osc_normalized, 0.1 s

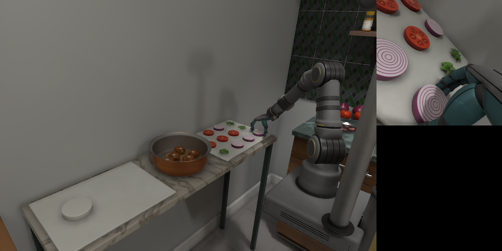R 438 -223 21, 2 0 -100, 100 -1 2, 56, tips 13 5 105, 18 74 105, 3 73 105. Base. Camera -152 936 586, 63 -67 -40, -72 -69 2

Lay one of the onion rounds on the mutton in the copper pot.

[0.002, 0.006, 0.038, 0.000, 0.000, 0.000, -0.01, 0.000, 0.000, 0.000, 0.000, 0.000, 0.000, 0.000, -0.007, 0.000, 0.000, 0.000, 0.000]
